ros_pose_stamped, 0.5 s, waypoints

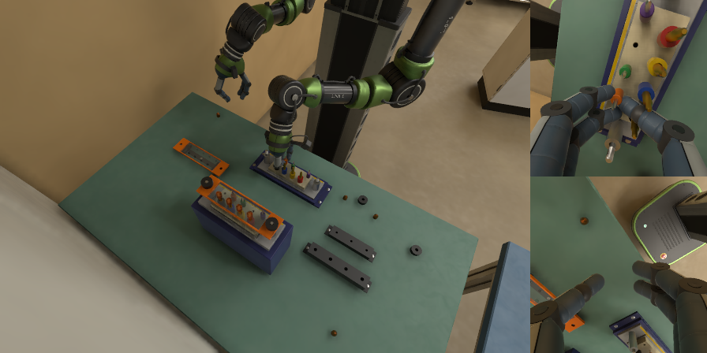R 297 -242 127, 0 0 -100, -86 51 0, 30, tips 0 -24 146, 12 23 147, -12 23 147. L 390 14 66, -17 3 -98, 97 20 -16, 0, tips 0 9 146, 12 -12 148, -12 -3 144. Base. Camera 825 255 763, -43 -31 -85, -56 83 -2
right_pose: {position: {x: 0.2970, y: -0.2420, z: 0.1268}, orientation: {x: -0.496, y: 0.869, z: 0.001, w: 0.001}}
right_gripper: {position: 0.0297}
right_thumb: {thumb_x: 0.0000, thumb_y: -0.0238, thumb_z: 0.1455}
right_index: {index_x: 0.0115, index_y: 0.0229, index_z: 0.1470}
right_middle: {middle_x: -0.0115, middle_y: 0.0232, middle_z: 0.1469}
left_pose: {position: {x: 0.3902, y: 0.0139, z: 0.0661}, orientation: {x: -0.630, y: -0.771, z: 0.044, w: 0.077}}
left_gripper: {position: 0.0000}
left_thumb: {thumb_x: 0.0000, thumb_y: 0.0088, thumb_z: 0.1459}
left_index: {index_x: 0.0115, index_y: -0.0122, index_z: 0.1476}
left_middle: {middle_x: -0.0115, middle_y: -0.0028, middle_z: 0.1440}
base: {forward: 0.0000, left: 0.0000, turn_left: 0.000}

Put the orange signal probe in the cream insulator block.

right_pose: {position: {x: 0.2970, y: -0.2420, z: 0.1267}, orientation: {x: -0.496, y: 0.869, z: 0.001, w: 0.001}}
right_gripper: {position: 0.0303}
right_thumb: {thumb_x: 0.0000, thumb_y: -0.0245, thumb_z: 0.1454}
right_index: {index_x: 0.0115, index_y: 0.0227, index_z: 0.1470}
right_middle: {middle_x: -0.0115, middle_y: 0.0240, middle_z: 0.1468}
left_pose: {position: {x: 0.3903, y: 0.0143, z: 0.0593}, orientation: {x: -0.630, y: -0.771, z: 0.044, w: 0.076}}
left_thumb: {thumb_x: 0.0000, thumb_y: 0.0015, thumb_z: 0.1427}
left_index: {index_x: 0.0115, index_y: 0.0000, index_z: 0.1427}
left_middle: {middle_x: -0.0115, middle_y: -0.0026, middle_z: 0.1443}
